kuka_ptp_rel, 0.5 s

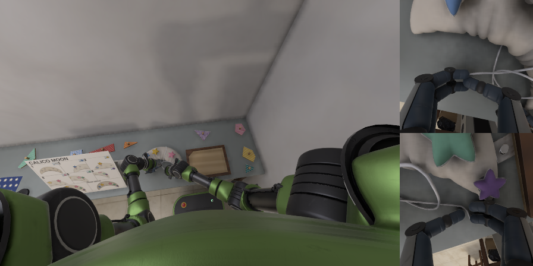R joints -53 1 68 20 -32 150, 320 130 -2, 1 0 -100, -35 -94 0, 6, tips 0 -11 127, 12 13 129, -12 13 129. L joints 22 -9 83 40 -83 73, 373 263 17, 0 0 -100, 23 -97 0, 0, tips 0 4 126, 12 -4 129, -12 -1 129. Torso joints 766. Base. Head -8 62. Camera 93 -8 993, 47 -7 -88, -14 -99 0

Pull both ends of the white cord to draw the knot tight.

R: PTP_REL {A1 -0.08, A2 -0.09, A3 0.18, A4 -0.18, A5 -0.06, A6 0.23}
R: GRIP(0.0)
R: SET_thumb({thumb_x 0.0, thumb_y 4.9, thumb_z -0.2})
R: SET_index({index_x 0.0, index_y -6.0, index_z 0.5})
R: SET_middle({middle_x 0.0, middle_y -4.7, middle_z 0.6})
